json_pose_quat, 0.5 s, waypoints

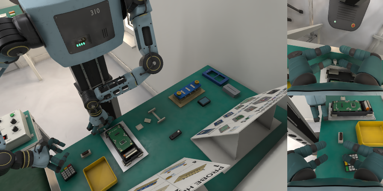R 253 -291 65, 1 77 -64, 100 -2 0, 34, tips 19 -25 110, 19 25 110, -19 25 109, -19 -25 109. L 191 -107 -7, 1 0 -100, -17 99 -1, 16, tips 19 16 109, 19 -16 109, -19 -16 109, -19 16 109. Base. Camera 726 -189 741, -57 37 -73, 60 80 -6
{"right": {"position": [0.253, -0.291, 0.065], "rotation": [0.298, -0.645, -0.635, -0.304], "gripper": 0.034, "thumb": [0.019, -0.025, 0.110], "index": [0.019, 0.025, 0.110], "middle": [-0.019, 0.025, 0.109], "ring": [-0.019, -0.025, 0.109]}, "left": {"position": [0.191, -0.107, -0.007], "rotation": [0.003, -0.086, 0.996, -0.002], "gripper": 0.016, "thumb": [0.019, 0.016, 0.109], "index": [0.019, -0.016, 0.109], "middle": [-0.019, -0.016, 0.109], "ring": [-0.019, 0.016, 0.109]}, "base": [0.000, 0.000, 0.000]}

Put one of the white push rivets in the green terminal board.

{"right": {"index": [0.019, 0.025, 0.109]}, "left": {"position": [0.191, -0.107, -0.010], "gripper": 0.000, "thumb": [0.019, 0.007, 0.109], "index": [0.019, -0.007, 0.109], "middle": [-0.019, -0.008, 0.109], "ring": [-0.019, 0.008, 0.109]}}
